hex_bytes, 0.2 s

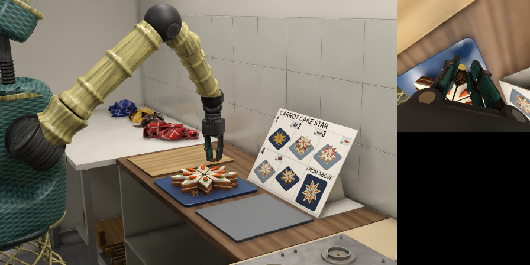R 39 594 1954, 0 100 1, 95 0 -31, 25. Base. Camera 677, -1 25 97, 100 4 0

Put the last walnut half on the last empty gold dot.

7D27F3953800800800CAA800800800
